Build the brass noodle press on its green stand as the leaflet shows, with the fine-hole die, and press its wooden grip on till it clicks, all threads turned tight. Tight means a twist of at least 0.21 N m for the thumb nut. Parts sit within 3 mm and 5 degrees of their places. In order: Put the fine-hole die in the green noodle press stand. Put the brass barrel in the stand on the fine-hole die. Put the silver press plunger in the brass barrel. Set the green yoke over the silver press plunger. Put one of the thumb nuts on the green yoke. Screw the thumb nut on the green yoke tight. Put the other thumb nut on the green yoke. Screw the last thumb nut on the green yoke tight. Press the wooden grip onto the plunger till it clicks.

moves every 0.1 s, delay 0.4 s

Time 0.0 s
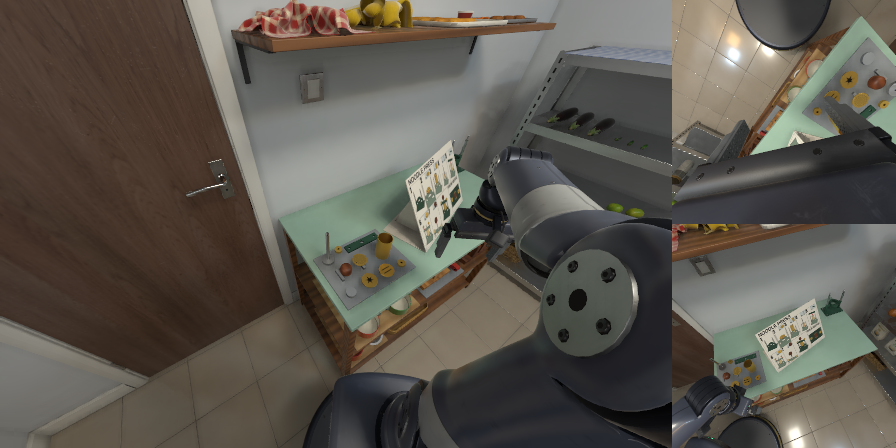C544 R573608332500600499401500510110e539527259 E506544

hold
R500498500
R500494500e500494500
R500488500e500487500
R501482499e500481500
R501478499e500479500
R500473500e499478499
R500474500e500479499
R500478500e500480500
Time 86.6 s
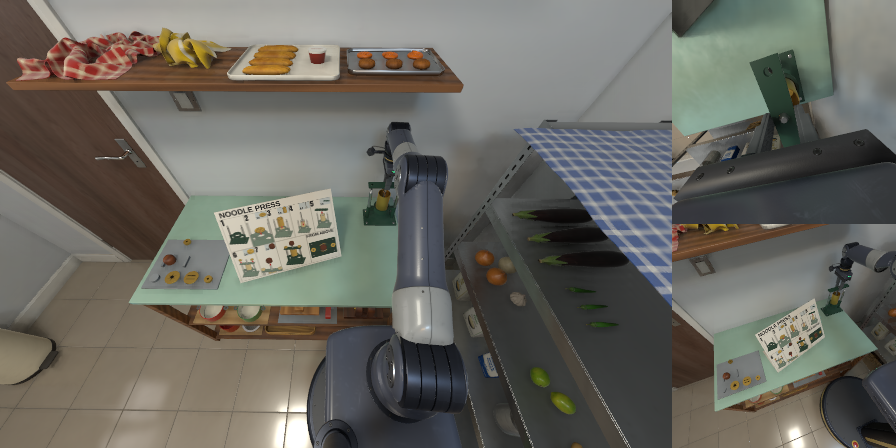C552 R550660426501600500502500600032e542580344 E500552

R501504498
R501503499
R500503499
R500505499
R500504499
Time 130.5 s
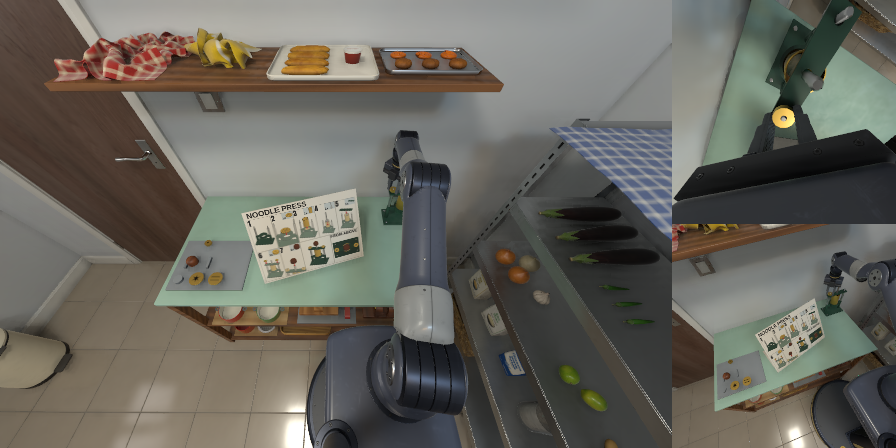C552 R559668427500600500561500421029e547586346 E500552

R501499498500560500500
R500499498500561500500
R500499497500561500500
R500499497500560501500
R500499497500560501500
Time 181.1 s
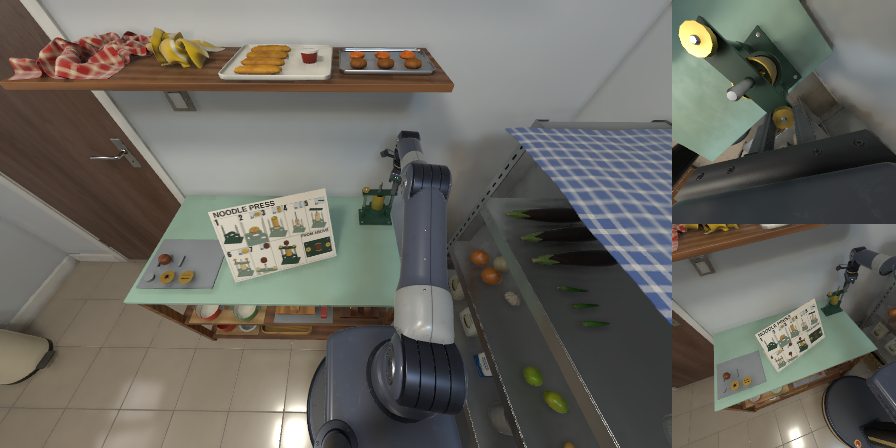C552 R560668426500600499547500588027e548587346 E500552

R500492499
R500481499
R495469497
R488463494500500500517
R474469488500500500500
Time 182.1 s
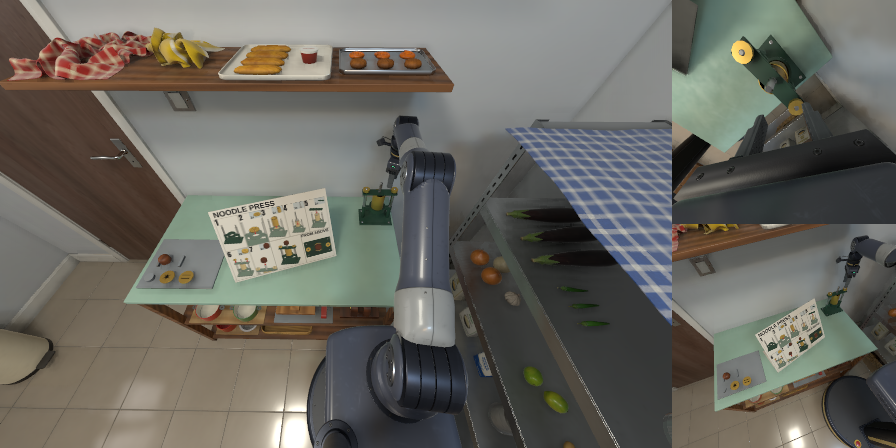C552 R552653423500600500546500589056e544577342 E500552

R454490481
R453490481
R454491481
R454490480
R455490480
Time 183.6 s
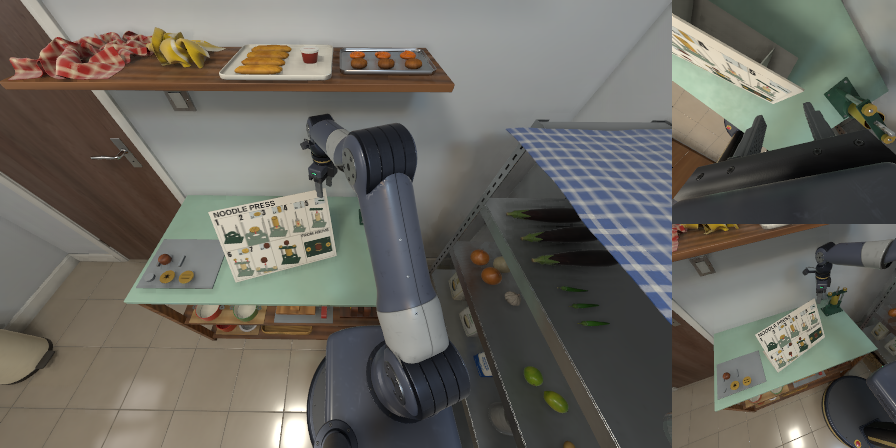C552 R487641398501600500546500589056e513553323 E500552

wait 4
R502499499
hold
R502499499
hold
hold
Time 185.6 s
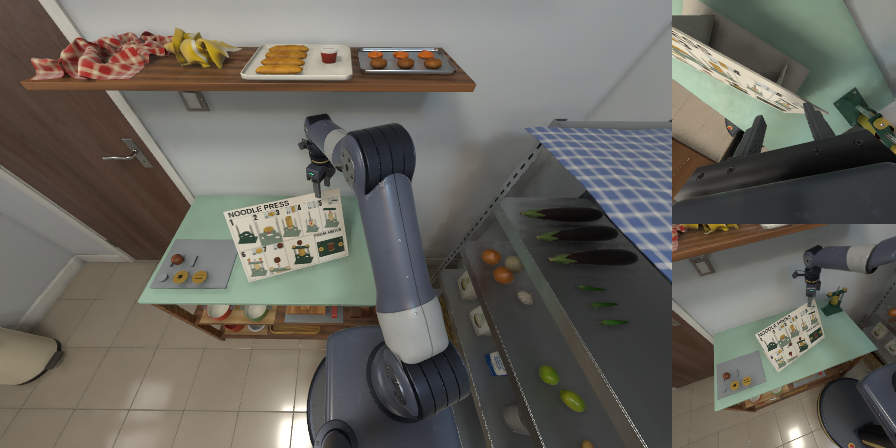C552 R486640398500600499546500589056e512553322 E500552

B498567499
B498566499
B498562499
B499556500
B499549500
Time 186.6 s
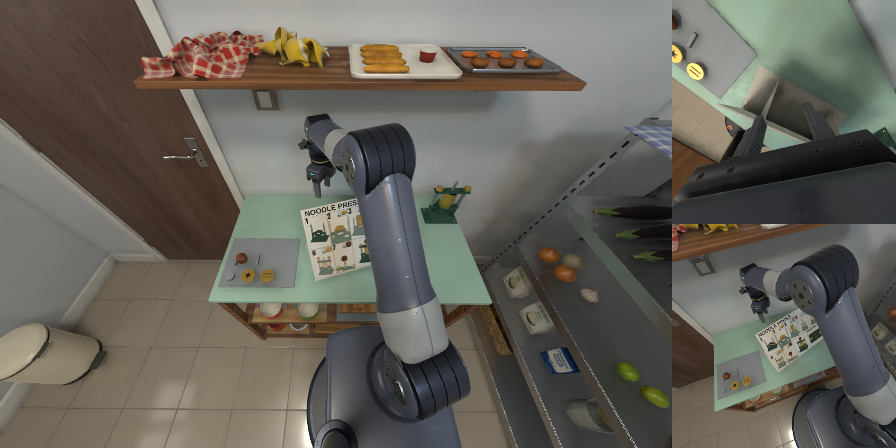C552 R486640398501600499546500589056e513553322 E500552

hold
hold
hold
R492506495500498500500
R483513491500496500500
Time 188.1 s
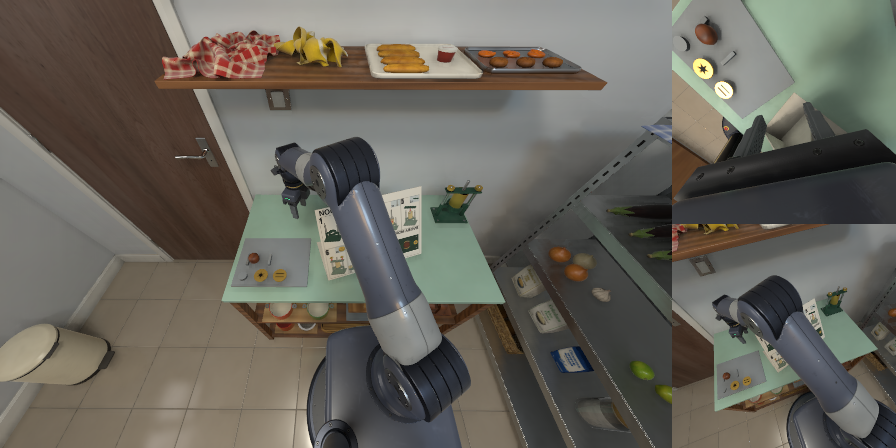C552 R462659388501600500531500595056e499560323 E500552

R461529482500493501500
R462528483501493501500
R461529483501492501500
R462529483500492501500
R467525485500493500500
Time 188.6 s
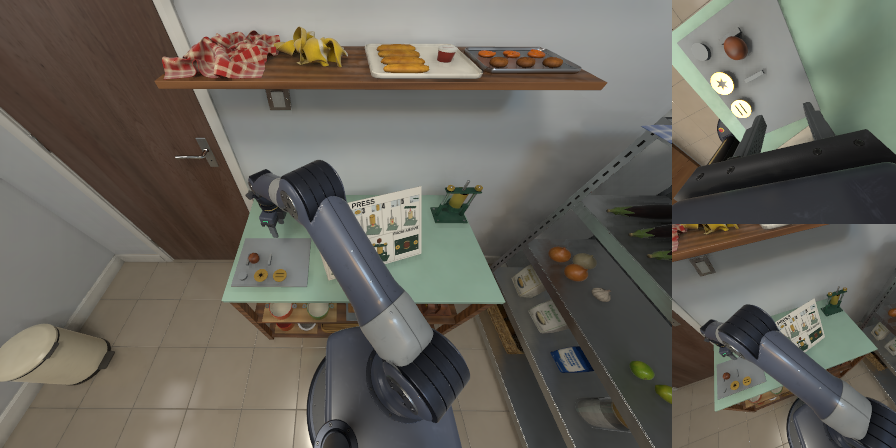C552 R440675379501600499516501599056e485572323 E500552

R472521487500494500500
R481514491500496501500
R488509494500498501500
R492504496
R496503497500499500500
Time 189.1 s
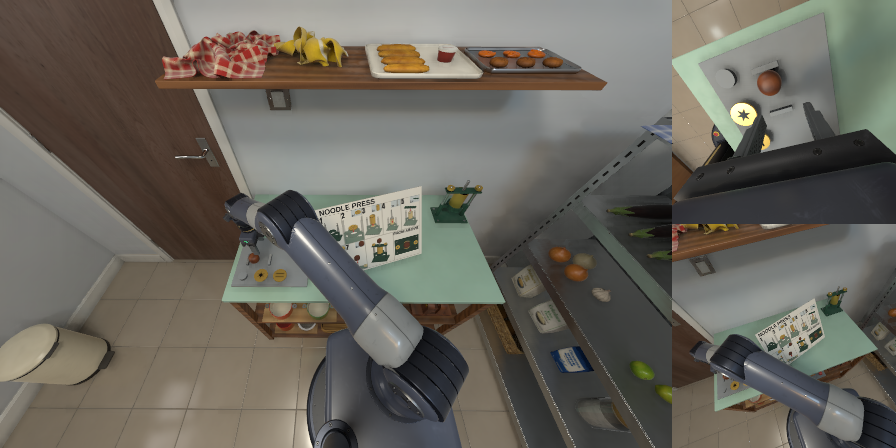C552 R420691370501600500502500600056e472588320 E500552

hold
R500500499
hold
R501499499
R501500499
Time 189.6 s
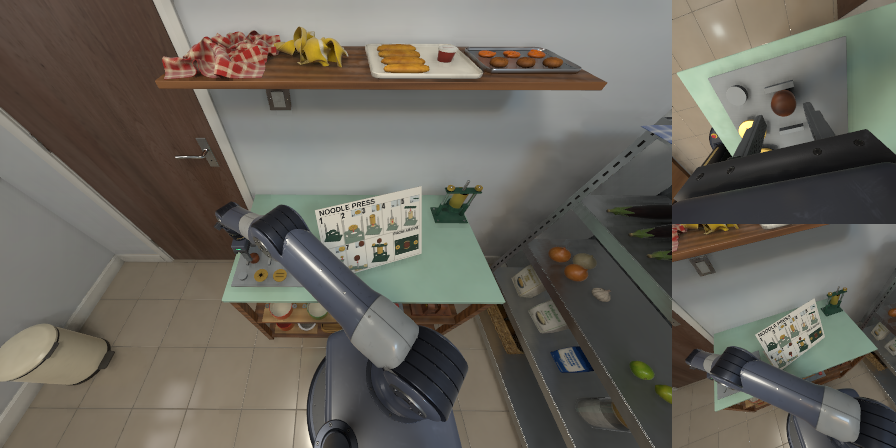C552 R413696367500600500498500600056e468595319 E500552

R501507499
R501515499
R501521499
R501522500
R501518499
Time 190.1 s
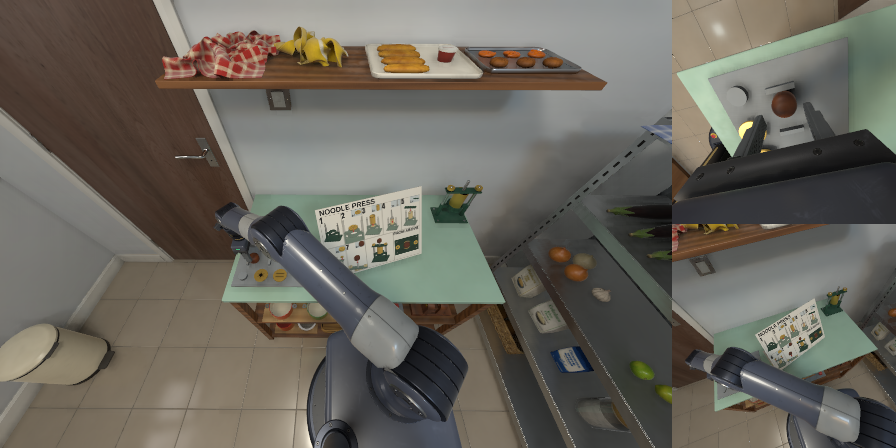C552 R412697367500600500497500600056e468596319 E500552

R501512499
R500506499
hold
hold
R501498500501500501460
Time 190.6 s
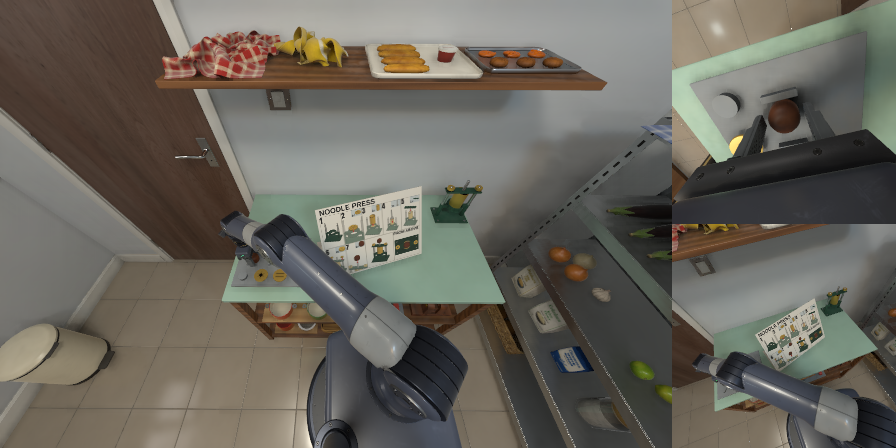C552 R413708367500600499497501600056e467604320 E500552

R501498500501500501460
R501499499500500500460
R501499499500500500460
R501499499500500500490
R501499499500500500490
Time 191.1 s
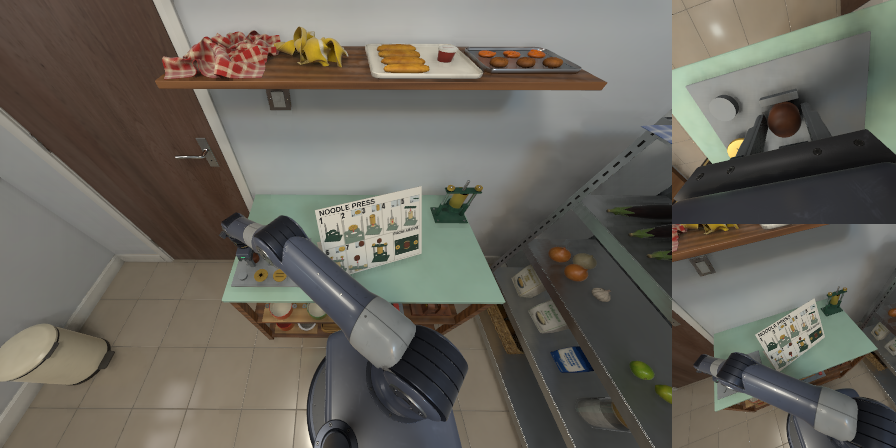C552 R412709367500600500497500600046e467605320 E500552

R501499499500500500490
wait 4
R502488500
R505477502
R517471510
R531473517
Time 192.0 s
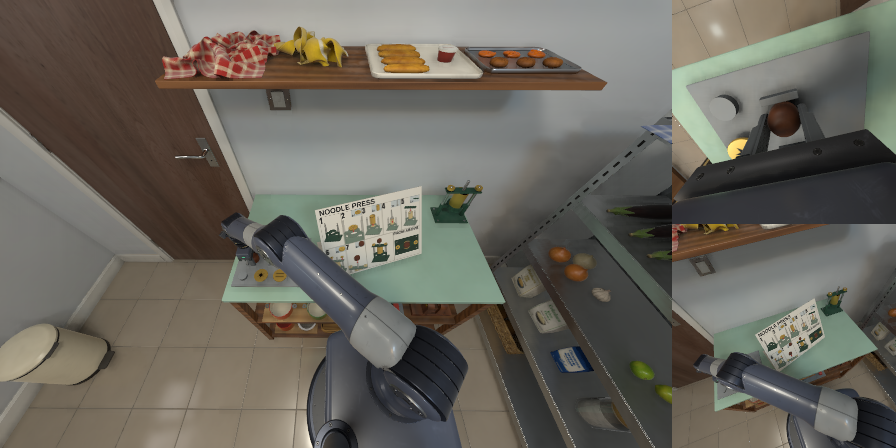C552 R412709367500600500497500600041e467605320 E500552

R538472522
R540472524
R539474524
R540473524
R539474523
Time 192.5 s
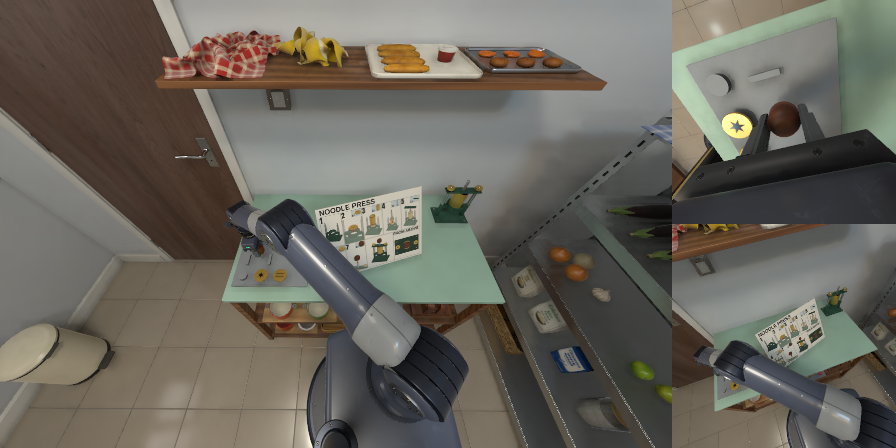C552 R422697373500600500497500600041e471594322 E500552

R541473524
R541473524
R540473524
R539474523
R540474523
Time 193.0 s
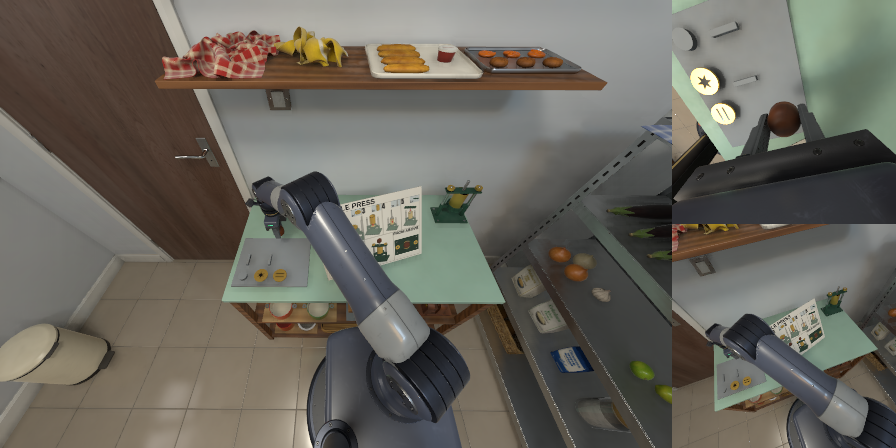C552 R442683386499600500497500600041e484580327 E500552

R540474523
R540473524
R539474523
R540474523
R540474523
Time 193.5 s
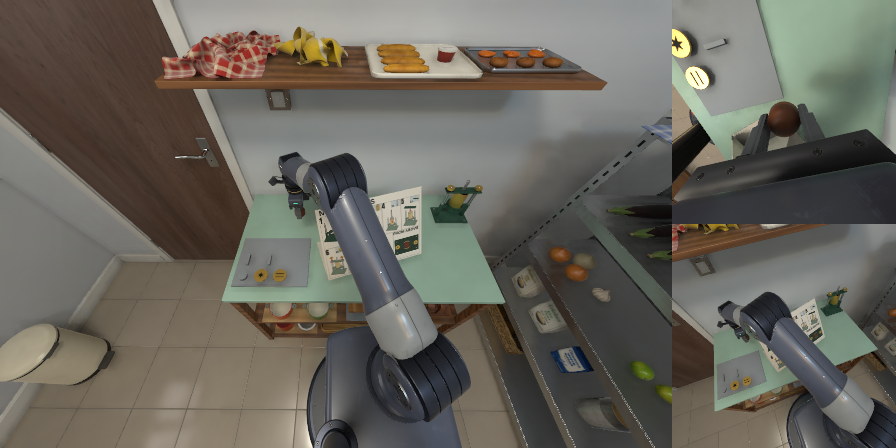C552 R464669399499600500497500600041e497572331 E500552

R540474523
R540474523
R539474523
R534477520
R529481516
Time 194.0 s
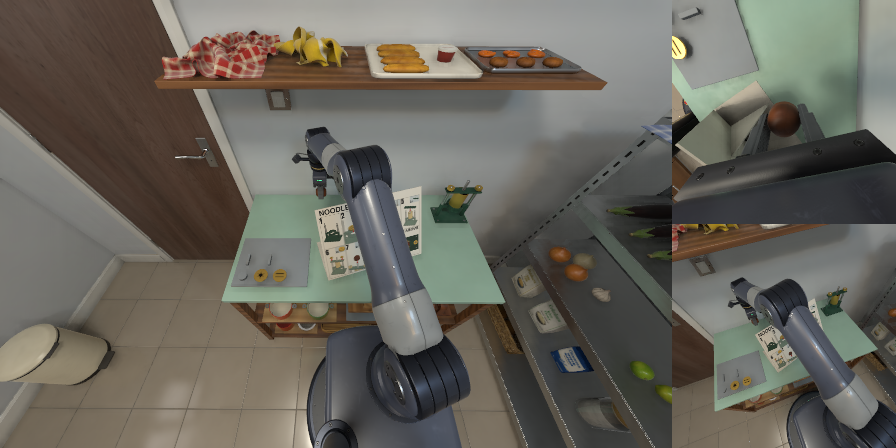C552 R485655412499600500497500600041e509570335 E500552

R521487511
R513491507
R509494504
R506496502
hold
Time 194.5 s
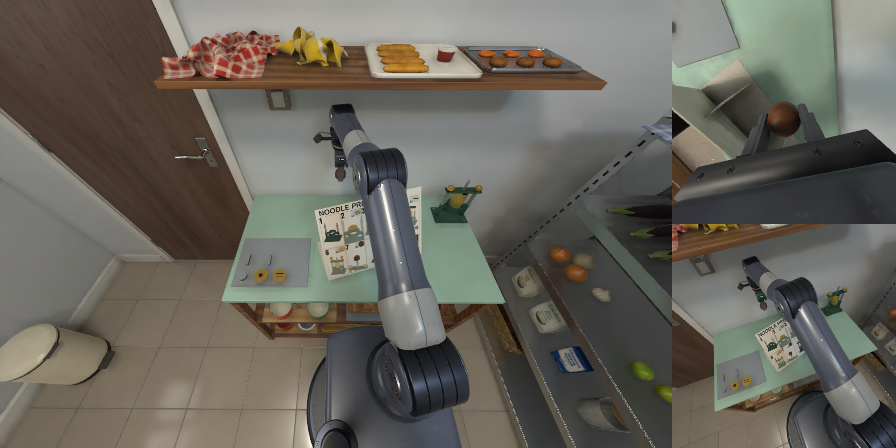C552 R503643423499600500498500600041e519574340 E500552

hold
hold
hold
R500498499
hold
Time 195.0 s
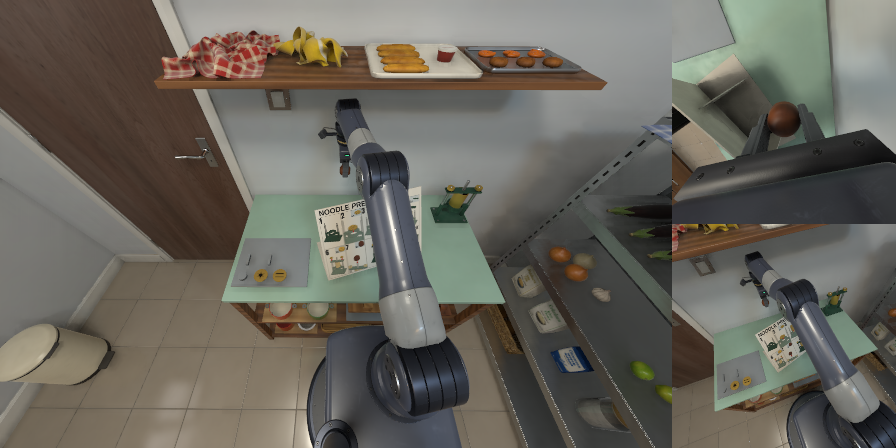C552 R506641425500600500498500600041e521577341 E500552

R500499499
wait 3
B500498500
B500491500
B500481500
B500471500
B500462500
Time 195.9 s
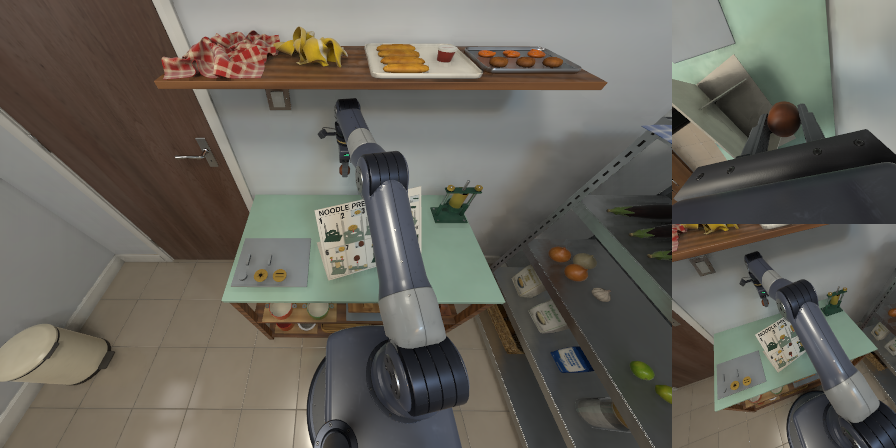C552 R506641425500600500498500600041e521577342 E500552

B500454500
B500446500
B501441500
B501437501
B500433501
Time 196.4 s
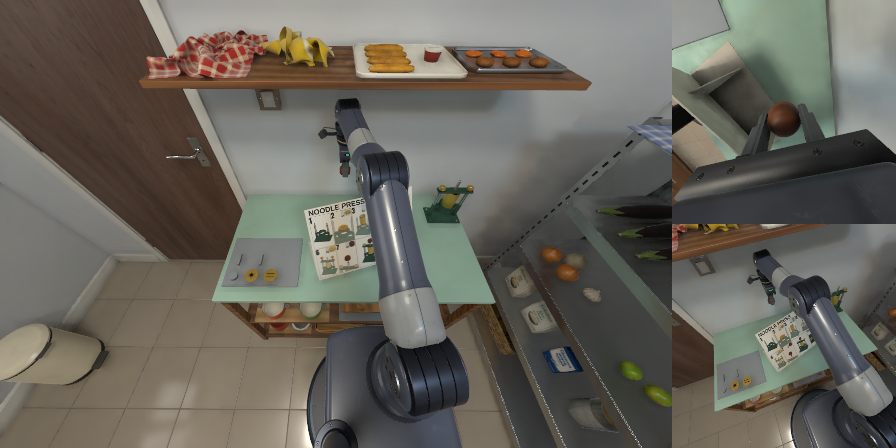C552 R507641425500600500498500600041e521577341 E500552

B500432500
B500431500
B500432500
B500435500
B501440500
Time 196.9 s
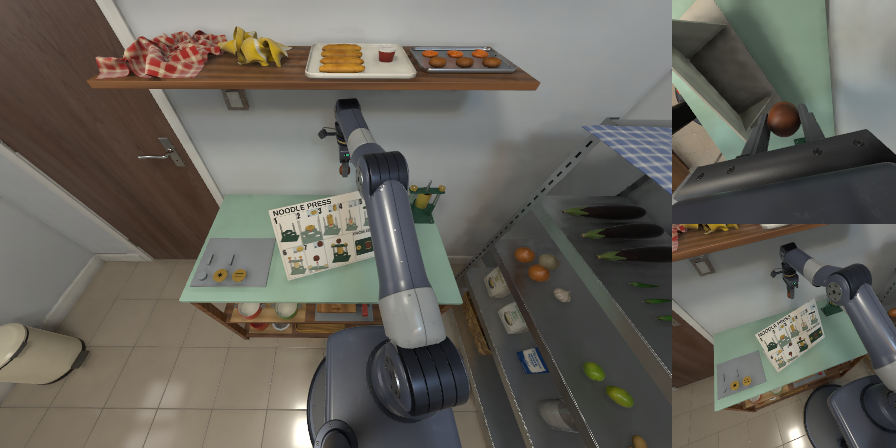C552 R506641425500600500498500600041e521577341 E500552

B501446500
B500453500
B500461501
B500470500
B500480500
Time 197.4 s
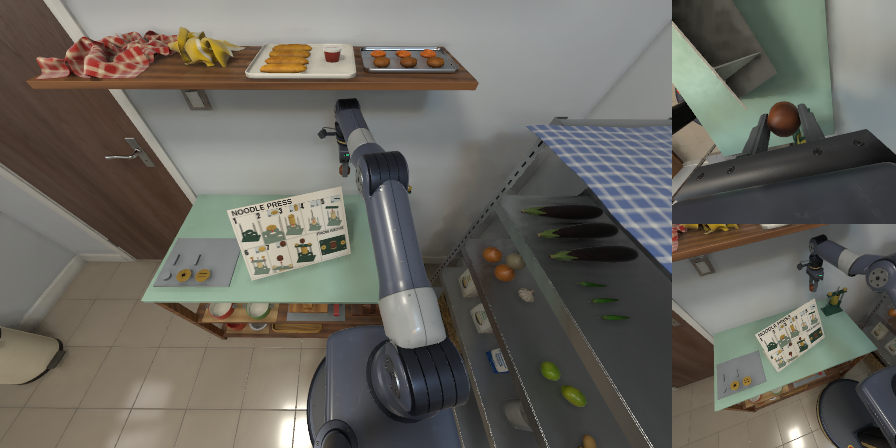C552 R506641425500600500498500600041e520577342 E500552

B500490500
hold
hold
R509502500
R521505502
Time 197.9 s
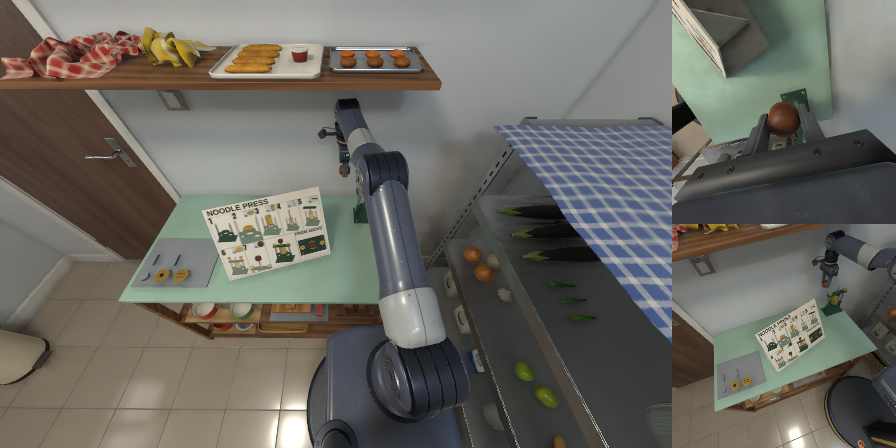C552 R506641425499600500498500600041e520577341 E500552

R532509504
R539512505
R542513505
R543513504
R536510504
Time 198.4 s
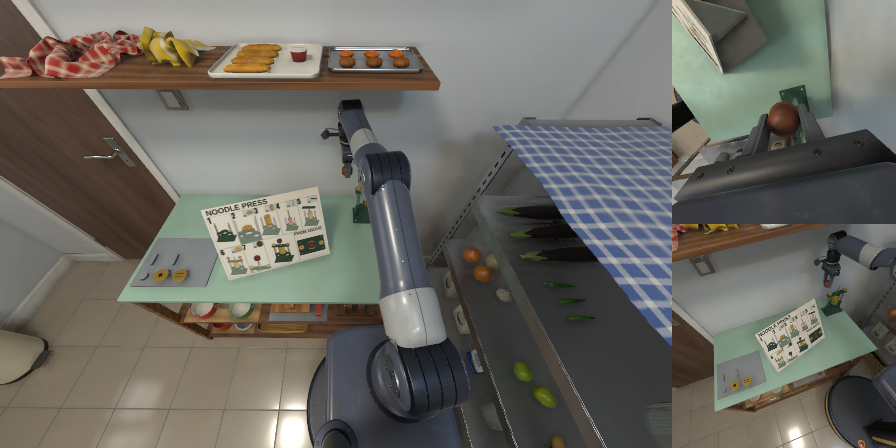C552 R510643426500600500498500600041e523577342 E500552

R528508503501500499500
R520505502
R513503500
R508502500
R505501500
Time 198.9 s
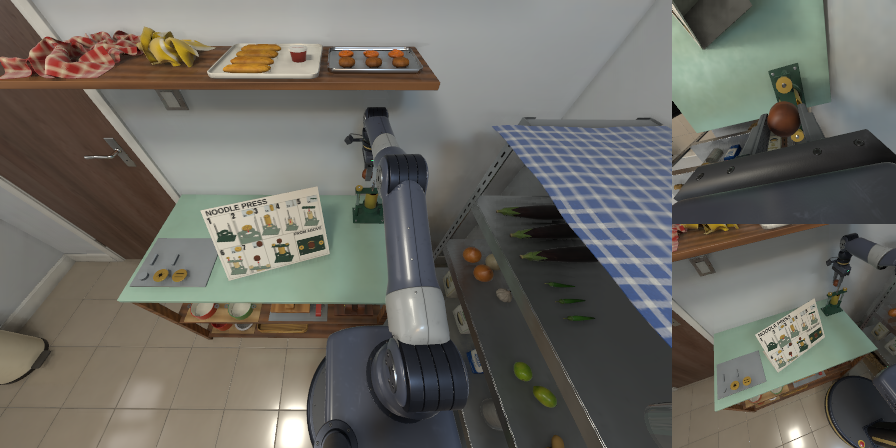C552 R531649428499600500498500600041e533580344 E500552

hold
R501499499
hold
hold
R501500499
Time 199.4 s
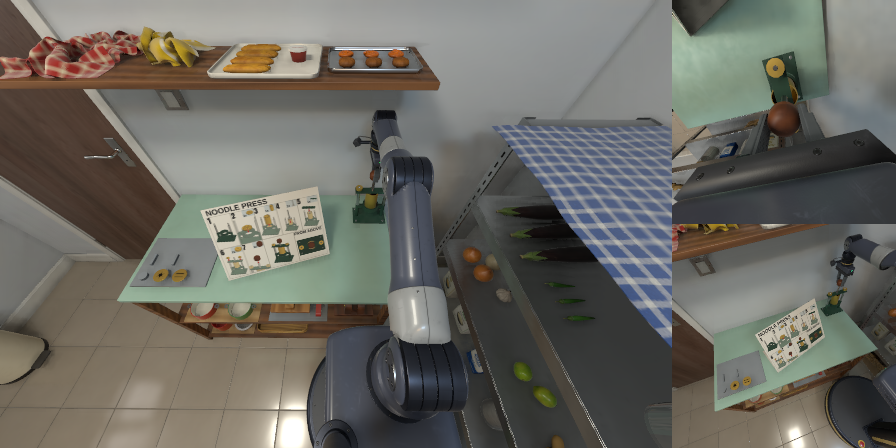C552 R538652429500600500497500600041e536582345 E500552

R500501499
R500502499
R500502499
R500503498
R500504498
R501504499
R501504499
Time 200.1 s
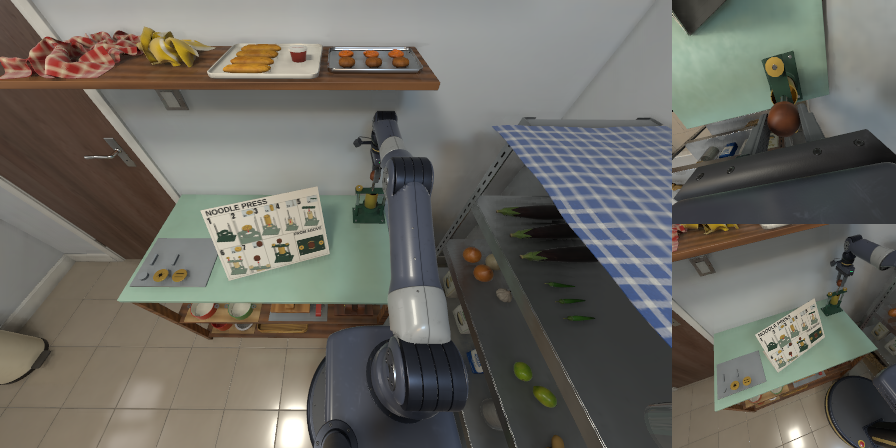C552 R538653429500600500498500600041e536582345 E500552

R501504499
R500504499
R500504499
R500504499
R501504499
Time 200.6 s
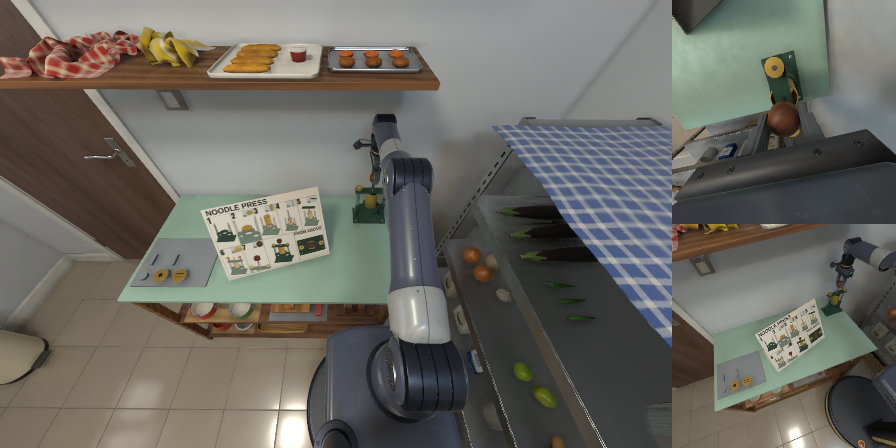C552 R538655429500600500497500600041e536583345 E500552

R501504499
R501504499
R501506498
R501508498
R501509499
